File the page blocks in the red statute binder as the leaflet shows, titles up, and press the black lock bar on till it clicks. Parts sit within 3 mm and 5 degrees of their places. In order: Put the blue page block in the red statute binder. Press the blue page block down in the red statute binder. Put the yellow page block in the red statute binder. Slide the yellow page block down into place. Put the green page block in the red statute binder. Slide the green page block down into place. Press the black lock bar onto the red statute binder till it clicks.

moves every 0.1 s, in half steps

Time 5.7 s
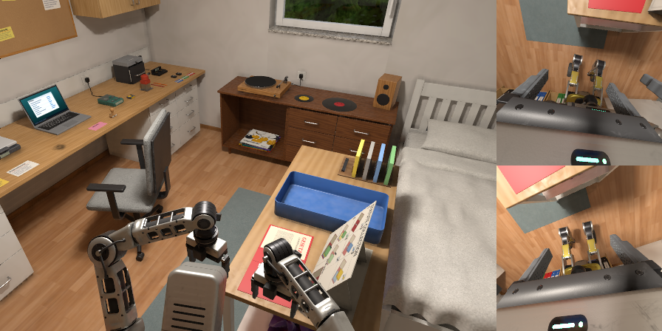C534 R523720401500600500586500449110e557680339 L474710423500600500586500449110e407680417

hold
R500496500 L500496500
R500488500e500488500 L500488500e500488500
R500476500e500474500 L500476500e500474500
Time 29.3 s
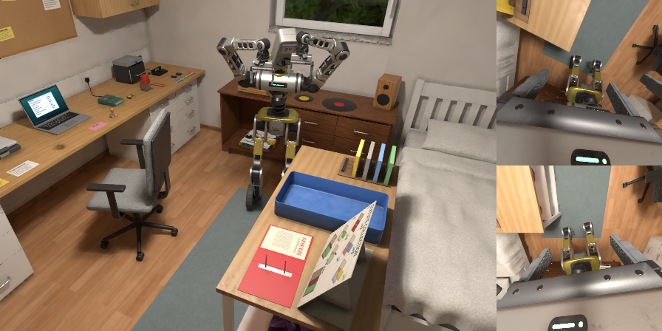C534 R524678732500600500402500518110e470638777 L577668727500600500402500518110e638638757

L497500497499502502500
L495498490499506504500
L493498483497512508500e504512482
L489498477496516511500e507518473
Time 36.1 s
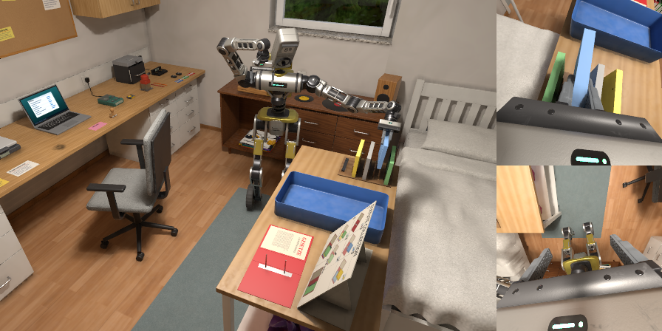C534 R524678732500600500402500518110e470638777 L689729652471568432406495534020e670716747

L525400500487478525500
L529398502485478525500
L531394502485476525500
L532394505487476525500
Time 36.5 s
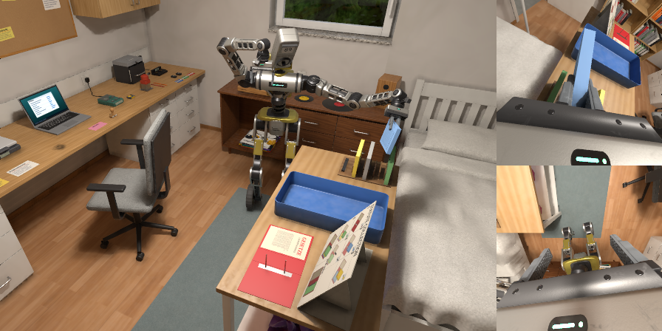C534 R524678732500600500402500518110e470638777 L695707652472555421404479519020e670708746

L531396509487478525500
L528398510485478525500
L528402512485476525500
L525410513485476525500
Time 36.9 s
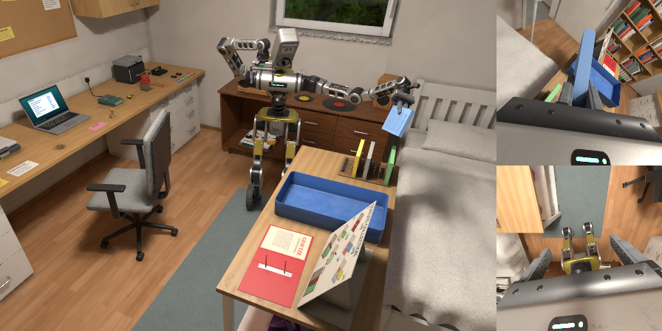C534 R524678732500600500402500518110e470638777 L702685654478542412408462505020e670700745

L523420514485478525500
L518434515487480525500
L513448511488482523500
L508464507490486518500e507508515
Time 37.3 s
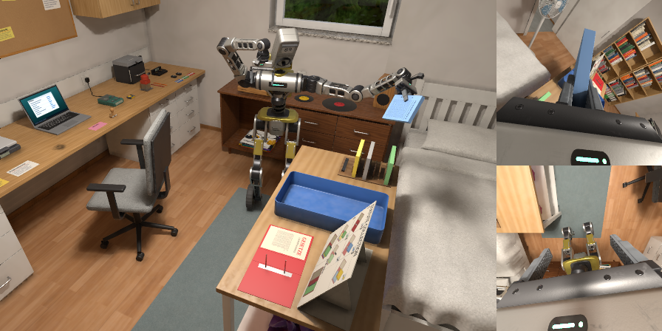C534 R524678732500600500402500518110e470638777 L706671656485531406416446495020e671698746

L504476506492490510500e509508511
L502486505496494505500
hold
hold
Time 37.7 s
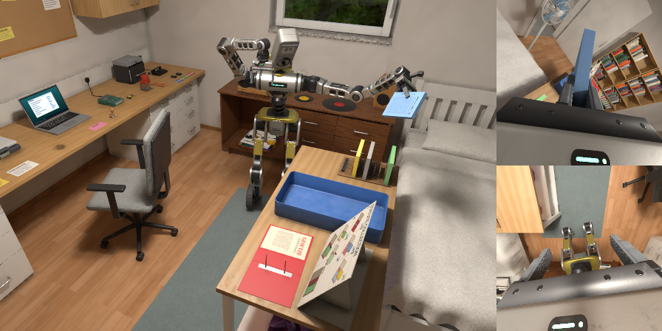C534 R524678732500600500402500518110e470638777 L707668657489528405419442493020e672699747

hold
B500500497
L500498500497500501500 B499500489
B498500478
L496496499 B498500466
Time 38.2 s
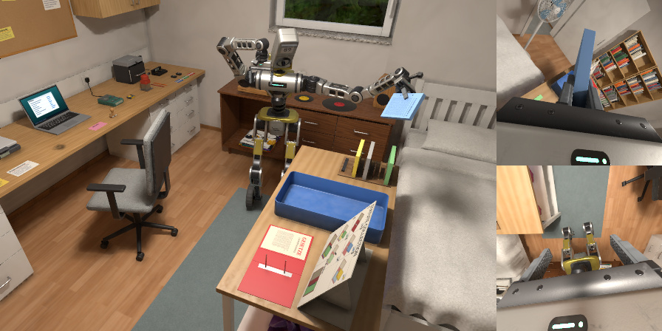C534 R522678733500600500402500521110e469638780 L702668653486527405419441496020e670699744

R497500501 B497500455
L494498498 B496500445
B495500438
L497496501 B495501432
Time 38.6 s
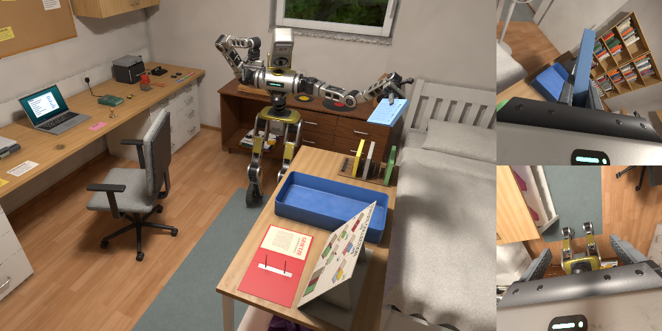C534 R510678741500600500407500536110e466638796 L675668633471527408419442509020e658699728

R497500501 B495501427
B495500423
B495500422
L497496501 B494500423
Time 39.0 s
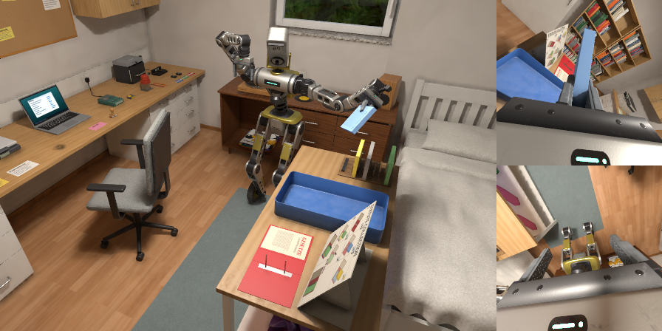C534 R496678756500600500418500557110e465638820 L631668613450527417423442527020e637699709

B494500426
B495501431
L501496503 B496501437
B496500445
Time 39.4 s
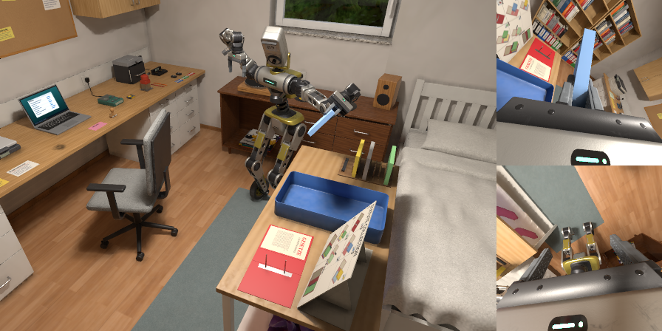C534 R486678772500600500431500573110e470638841 L588668603434527430431442542020e615699697

B497500454
L503496503 B497500464
B498500475
R503500499 L506498500 B499500486
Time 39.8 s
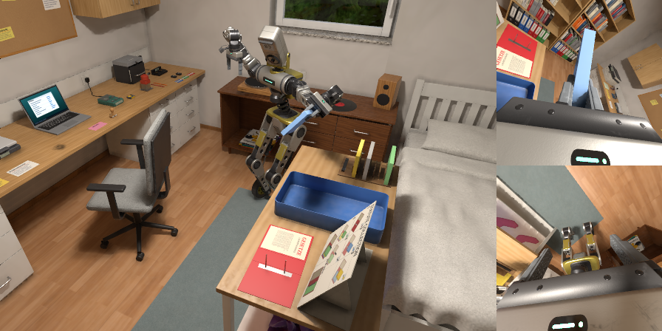C534 R483678782500600500440500580110e475638852 L565668602427527438436442550020e602699692

B501500497
L504498501 B506500503
B513500507
R498500499 B519500509
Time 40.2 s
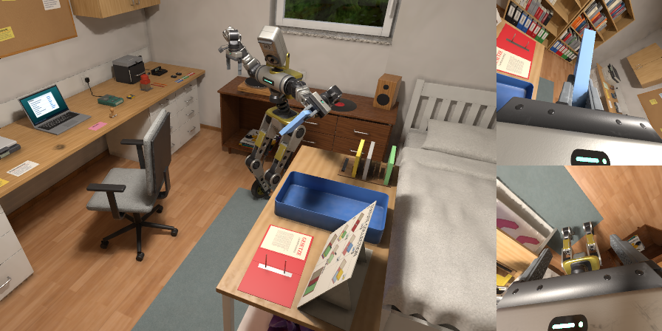C534 R482678780500600500440500580110e473638850 L565668601427527438436441550020e600699691

B525500512
B531501515
B537501518
B543501521
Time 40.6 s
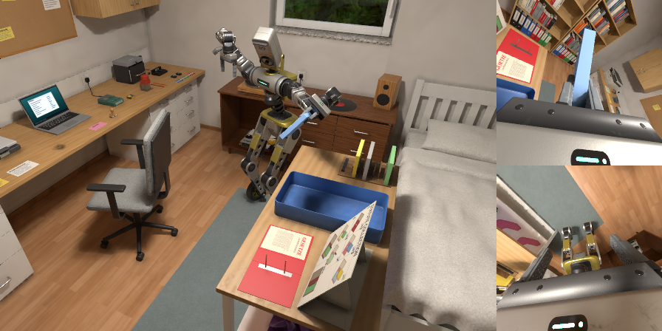C534 R473678769500600500437500577110e461638838 L564668593429527434434442547020e596699685

L500498500 B548501523
B552501526
B556501528
B560501530
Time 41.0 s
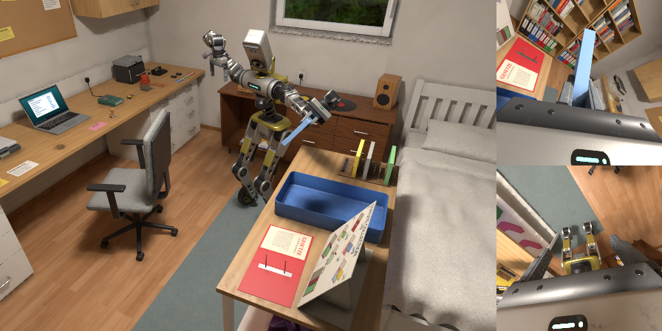C534 R459678748500600500431500572110e442638817 L563668580435527429430442542020e588699674

L500498500 B564502531
B567502533
R501500498 B569502534
B570502535
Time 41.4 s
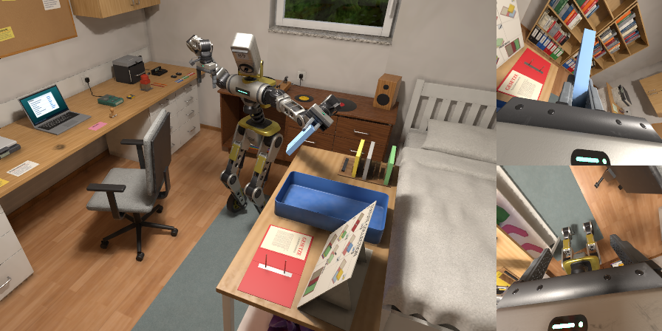C534 R444678720500600500424500565110e420638786 L564668563442527423427442535020e580699659

B572503535
B573503536
B572503536
B571502535
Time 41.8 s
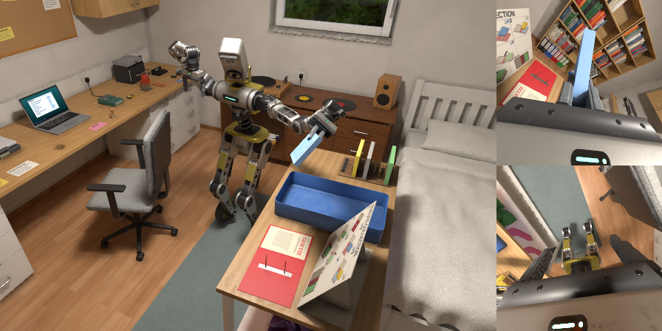C534 R431678687500600500417500556110e400638751 L568668545451527417423442526020e572699642

B571502535
B569502534
B567502533
B564502531
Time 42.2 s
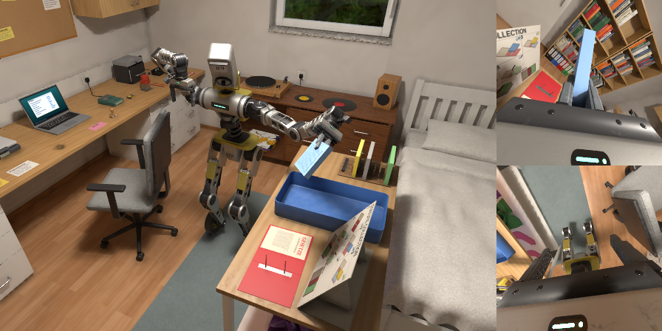C534 R421678655500600500412500547110e384638715 L572668528460527413421442518020e567699625

B561502530
B557501528
B552501526
B547501524
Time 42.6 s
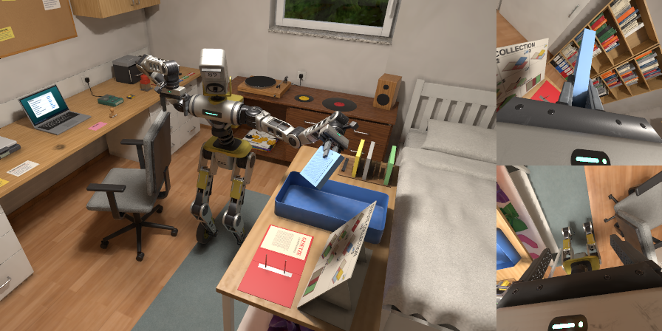C534 R416678627500600500408500539110e374638684 L577668514468527409420442511020e564699610

L501496503499500502500 B542501521
B537501518
R499500504 L496496501 B532500516
L497496501 B526500513
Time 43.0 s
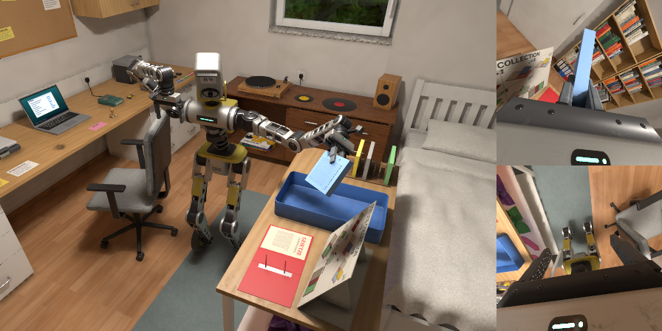C534 R414678609500600500406500534110e368638663 L582668505473527408419441507020e562699600

B519500509
B513500506
B507500503
hold
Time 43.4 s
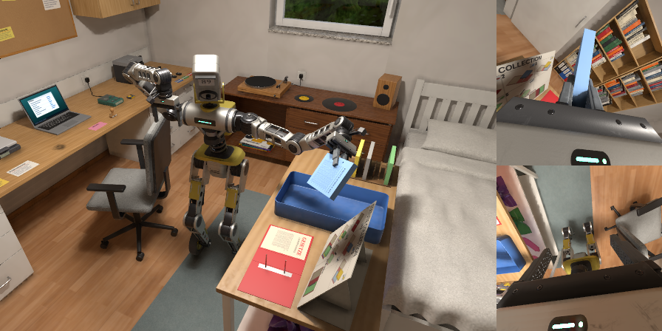C534 R413678603500600500405500532110e367638656 L583668502475527407419441505020e562699596

hold
hold
hold
L497500497
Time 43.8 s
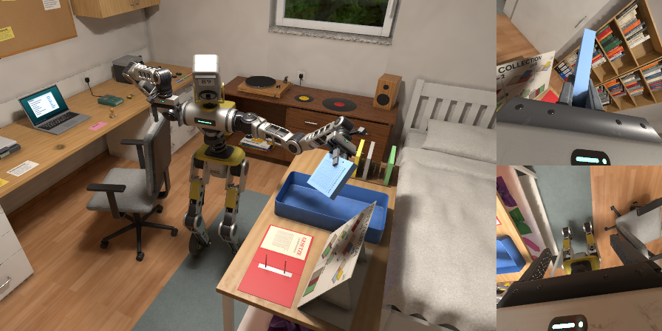C534 R413678603500600500405500532110e367638656 L583668502475527407419441505020e562699596

L490510486499498504500
L480520472497494508500
L468532457495488515500
L461540448491484520500
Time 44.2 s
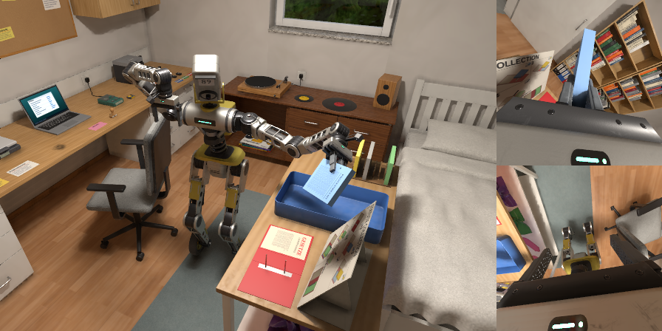C534 R413678603500600500405500532110e367638656 L579673496478524405423437502020e561704595

L456550444490482524500
L451556445491482526500
L447558446491482526500
L446560449492482525500
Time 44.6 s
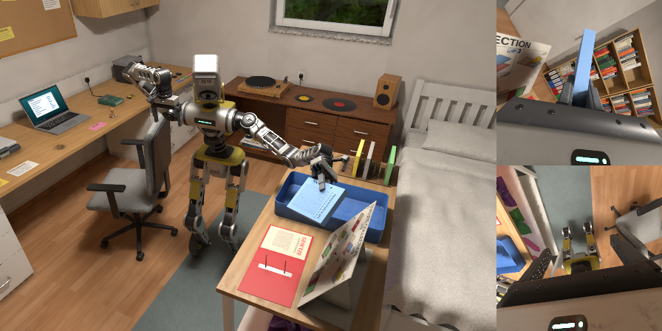C534 R413678603500600500405500532110e367638656 L569685483488514402436424496020e556718594

L446562454492482525500
L444564460490482524500
L442566465490482524500
L443570470492484525500
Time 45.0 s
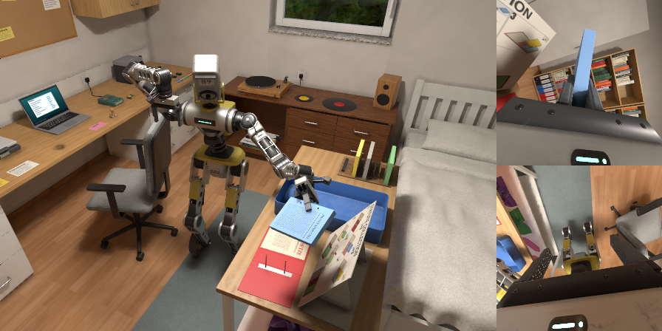C534 R413678603500600500405500532110e367638656 L557700474501507400451413493020e545731591

L445572477492482525500
L446576484492482525500
L446580492489480526500
L449580499489480526500
